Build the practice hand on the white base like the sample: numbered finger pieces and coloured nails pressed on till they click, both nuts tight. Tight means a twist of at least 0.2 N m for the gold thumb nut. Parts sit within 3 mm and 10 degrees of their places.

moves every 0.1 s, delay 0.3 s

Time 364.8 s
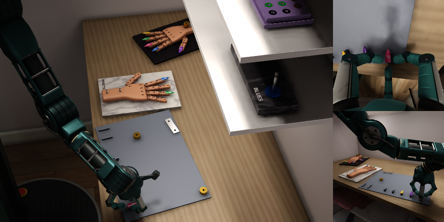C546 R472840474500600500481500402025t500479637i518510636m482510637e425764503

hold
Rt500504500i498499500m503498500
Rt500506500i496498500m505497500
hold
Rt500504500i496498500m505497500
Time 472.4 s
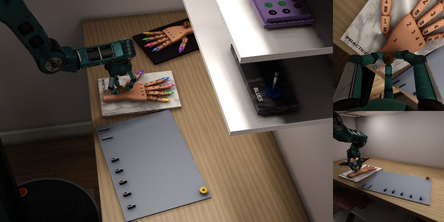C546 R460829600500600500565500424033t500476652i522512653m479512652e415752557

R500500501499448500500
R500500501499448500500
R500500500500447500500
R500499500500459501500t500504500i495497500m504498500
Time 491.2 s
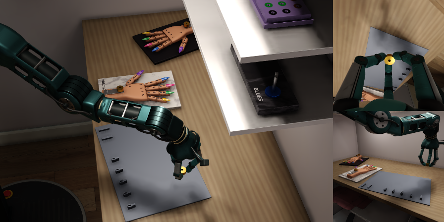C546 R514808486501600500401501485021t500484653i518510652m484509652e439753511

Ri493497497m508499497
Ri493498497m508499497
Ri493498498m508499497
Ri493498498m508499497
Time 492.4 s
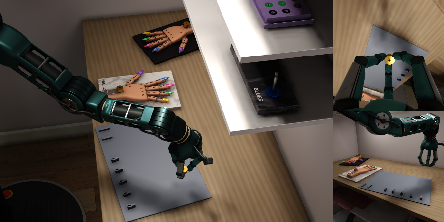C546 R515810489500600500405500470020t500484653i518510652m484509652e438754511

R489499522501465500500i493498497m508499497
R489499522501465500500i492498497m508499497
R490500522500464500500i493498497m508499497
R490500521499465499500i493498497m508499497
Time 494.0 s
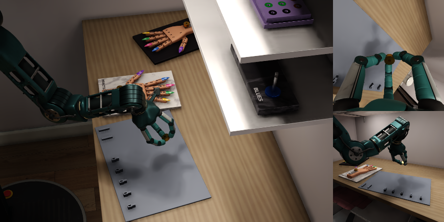C546 R500810522557582491542462418020t500484653i518510652m484509652e418780528

R489500522477475492500i493498497m508499497
R489501522477475495500i493498497m508499497
R489501522476474496500i493498497m508499497
R490500522476474498500i493498498m508499497
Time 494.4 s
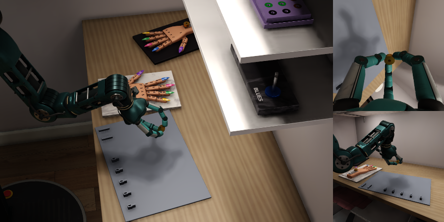C546 R496810532574566494560430461020t500484653i518510652m484509652e405788537

R490500523476474499500i493498498m508499497
R489500523476475501500i493498498m508499497
R489499522476475502500i492498497m508499497
R490499522476474503500i493498497m508499497
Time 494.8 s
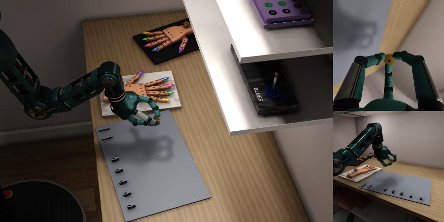C546 R492810541578563500563422506021t500484653i518510652m484509652e400790541

R491500522476474504500i493498497m508499497
R491500521477474506500i493498497m508499497
R491499521478473508500i493498497m508499497
R491499521480473510500i493498497m508499497
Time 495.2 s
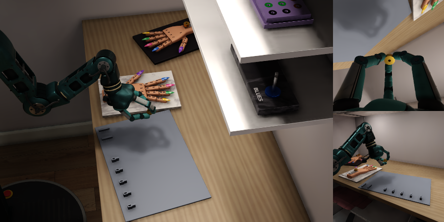C546 R487810552573568507551439561020t500484653i518510652m484509652e397791547

R491499521481473511500i493498497m508499497
R492499520482472513500i493498497m508499497
R493499519483472514500i493498497m508499497
R493499519484473516500i493498498m508499497
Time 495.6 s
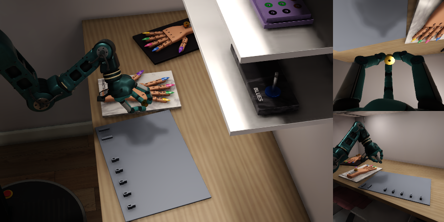C546 R483810561559580511525469592020t500484653i518510652m484509652e399790551

R493502518485473517500i493498498m508499497
R494509517487474519500i493498497m508499497
R495515515489476520500i492498497m508499497
R498518510492484520500i493498497m508499497
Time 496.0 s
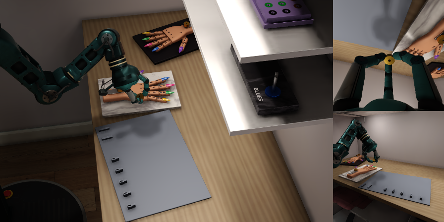C546 R479810569533594509489495599021t500484653i518510652m484509652e405787557

R499517505494492517500i493498497m508499497
R500510502497497510500i493498497m508499497
Ri493498497m508499497
Ri493498497m508499497
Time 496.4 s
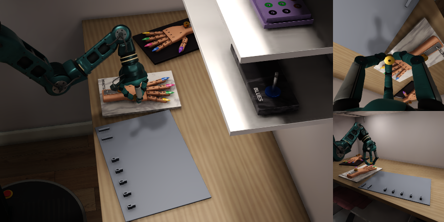C546 R477817574506600502466500594020t500484653i518510652m484509652e411783561

Ri493498497m508499497
Ri493498497m508499497
R500501500i493498498m508499497
Ri493498498m508499497e499496500
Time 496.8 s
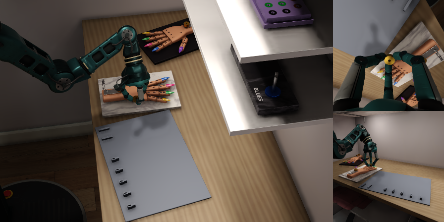C546 R477818574500600500464500593020t500484653i518510652m484509652e414781562

Ri493498497m508499497e499493500
R500500500i492498497m508499497e498490499
Ri492498497m508499497e498489499
Ri493498497m508499497e498487499
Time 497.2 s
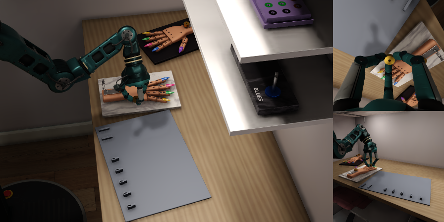C546 R477818574500600500465500594021t500484653i518510652m484509652e414780562

Ri493498497m508499497e497486499
Ri493498497m508499497e497484499
Ri493498497m508499497e498482499
Ri493498497m508499497e498481499
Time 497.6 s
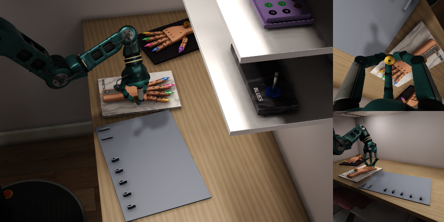C546 R477819574500600500465500593020t500484653i518510652m484509652e413776562

R500500500500500500500i493498497m508499497e499480500
Ri493498497m508499497e499480500
Ri493498497m508499497e499480500
Ri493498498m508499497e500480500
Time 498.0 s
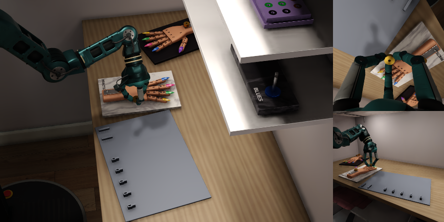C546 R477819574500600500464500593020t500484653i518510652m484509652e412768561

Ri493498498m508499497e500479500
Ri493498497m508499497e501479501
Ri492498497m508499497e502481501
Ri492498497m508499497e502484501
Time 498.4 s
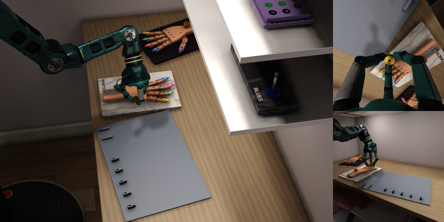C546 R477819574500600500464500593021t500484653i518510652m484509652e411757561

R500499500i493498497m508499497e502486501
Ri493498497m508499497e502489501
Ri493498497m508499497
R500499500i493498497m508499497e501495501
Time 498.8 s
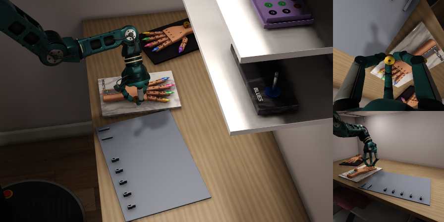C546 R477819574500600500465500594020t500484653i518510652m484509652e412749561

Ri493498497m508499497
Ri493498497m508499497
Ri493498498m508499497
Ri493498498m508499497
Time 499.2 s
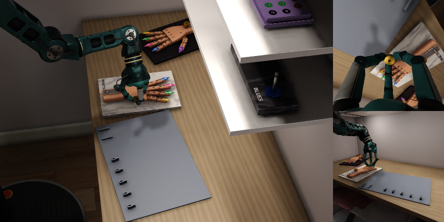C546 R477818574500600500465500593020t500484653i518510652m484509652e413746562

Ri493498497m508499497
R499500500500499500500i492498497m508499497
R495500503500493500500i492498497m508499497
R490499508500485500500i493498497m508499497
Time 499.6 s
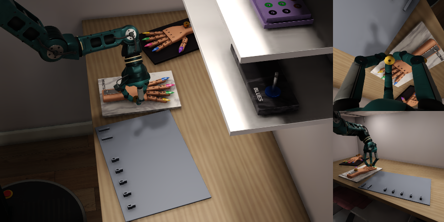C546 R477818574500600500465500593021t500484653i518510652m484509652e413747562

R484499513499475500500i493498497m508499497
R480500516500468500500i493498497m508499497
R477500518500464500500i493498497m508499497
R476499518500463500500i493498497m508499497
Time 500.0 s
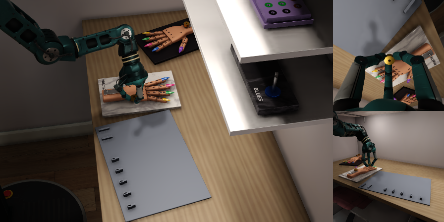C546 R473818577500600500445500583020t500484653i518510652m484509652e406750560

R477499518500463500500i493498497m508499497
R477500518501463500500i493498497m508499497
R477500518501463500500i493498498m508499497
R477500518500463500500i493498498m508499497
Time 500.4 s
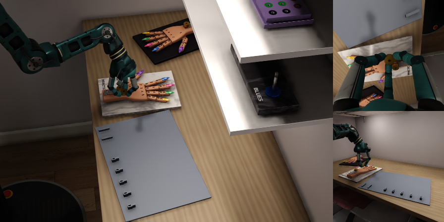C546 R464818584500600499412500548020t500484653i518510652m484509652e396755557

R477502518500463500500i493498497m508499497
R478505517500465500500i492498497m508499497
R483511513500473500500i492498497m508499497
R489516509501482500500i493498497m508499497
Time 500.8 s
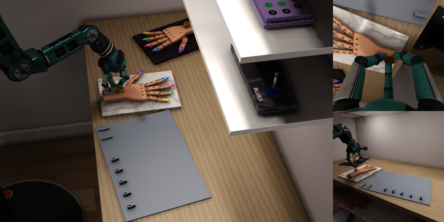C546 R453819594501600499401500487021t500484653i518510652m484509652e383759551

R495515505501490501500i493498497m508499497
R499509501i493498497m508499497
R500504500i493498497m508499497
Ri493498497m508499497
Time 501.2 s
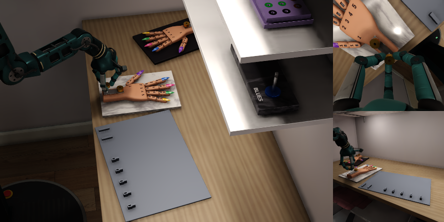C546 R447824598501600500409500458020t500484653i518510652m484509652e381759549

Ri493498497m508499497
Ri493498497m508499497
Ri493498498m508499497
Ri493498498m508499497
Ri493498497m508499497
